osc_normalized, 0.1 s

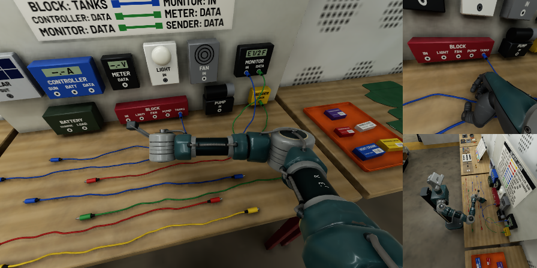R 591 55 11, 26 42 -87, 84 -54 -1, 14, tips 17 27 106, 17 68 108, 7 43 74, -10 40 66, -22 39 60. Base. Head -12 45. Camera 134 -19 520, 69 -15 -71, -21 -98 0

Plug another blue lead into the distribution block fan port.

[-0.006, 0.002, -0.007, 0.000, 0.000, 0.000, 0.71, 0.000, 0.000, 0.000, 0.000, 0.000, 0.000, 0.000, 0.000, 0.000, 0.000, 0.000, 0.000, 0.000, 0.000, 0.000, 0.000, 0.000, 0.000, 0.000, 0.000]
